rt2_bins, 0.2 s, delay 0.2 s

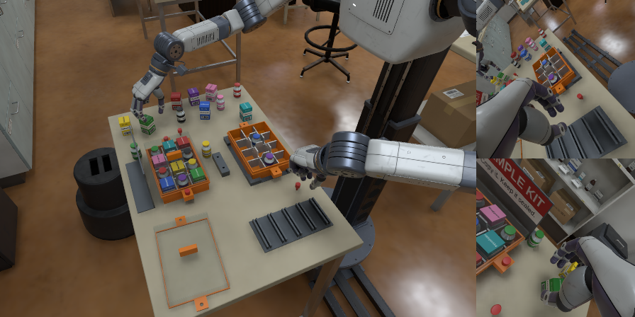R 662 -293 101, 1 1 -100, 98 21 1, 47, tips 15 16 125, 23 78 126, 6 78 126, -10 40 66, -21 39 60. L 388 199 153, 0 0 -100, 9 100 0, 16, tips 15 -32 125, 24 -62 126, 6 -62 125, -10 -40 66, -21 -39 59. Base. Camera 769 579 761, -30 -62 -72, -90 43 0

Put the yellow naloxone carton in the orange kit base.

0 152 110 120 128 128 111 131 128 128 128 128 128 128 128 128 128 128 128 128 128 128 128 128 128 128 128 128 128 213 128 128 128 128 128 128 128 128 128 128 128 128 128 128 128 128 128 128
